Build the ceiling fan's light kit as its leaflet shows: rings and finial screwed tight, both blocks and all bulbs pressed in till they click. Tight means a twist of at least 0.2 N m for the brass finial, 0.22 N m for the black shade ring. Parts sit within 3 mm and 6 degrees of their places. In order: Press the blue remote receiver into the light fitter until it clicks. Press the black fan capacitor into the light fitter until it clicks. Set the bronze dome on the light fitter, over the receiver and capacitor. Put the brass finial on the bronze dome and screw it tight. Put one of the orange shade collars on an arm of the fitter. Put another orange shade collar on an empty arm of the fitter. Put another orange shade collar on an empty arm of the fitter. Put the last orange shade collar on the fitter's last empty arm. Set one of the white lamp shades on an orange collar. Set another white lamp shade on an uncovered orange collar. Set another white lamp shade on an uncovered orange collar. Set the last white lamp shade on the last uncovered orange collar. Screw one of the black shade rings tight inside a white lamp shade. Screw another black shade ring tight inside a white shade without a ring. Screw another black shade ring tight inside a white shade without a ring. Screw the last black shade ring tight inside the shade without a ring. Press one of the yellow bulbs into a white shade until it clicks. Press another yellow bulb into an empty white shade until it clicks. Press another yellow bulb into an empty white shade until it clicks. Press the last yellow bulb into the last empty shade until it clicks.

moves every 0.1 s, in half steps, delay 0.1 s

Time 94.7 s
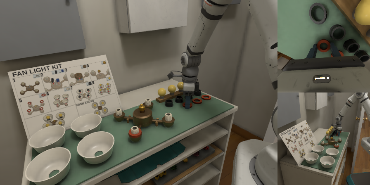C525 R555604424500600500527500596044e568470371

hold
hold
R498476495
R491454485
R470442463
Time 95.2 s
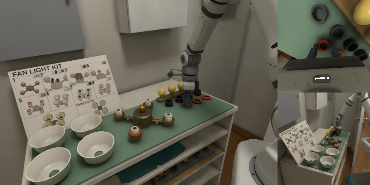C525 R554601423500600500527500596043e569469369

R450446439
R437452425
R432458416
R430462415500502500500
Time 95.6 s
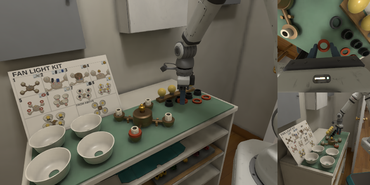C525 R543590410500600500527500596043e567462356

R430466415
R433474419497502501500
R440486426
R462504453
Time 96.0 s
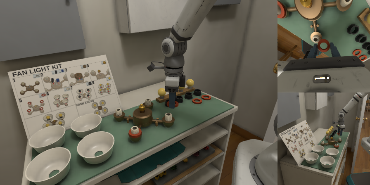C525 R529583392501600500528499596043e564457341

R483516479
R495520496
R500516500
R500510500
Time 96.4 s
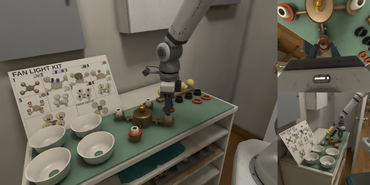C525 R525586388500600500528500596043e562457340

R500506500
R500504500
hold
hold
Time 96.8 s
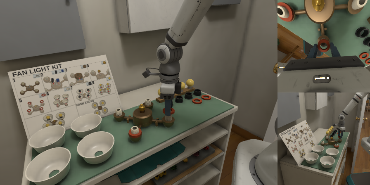C525 R525588388500600500528500596043e561457341

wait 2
R500508500502500501500
R498514499
R498516499
R500518500
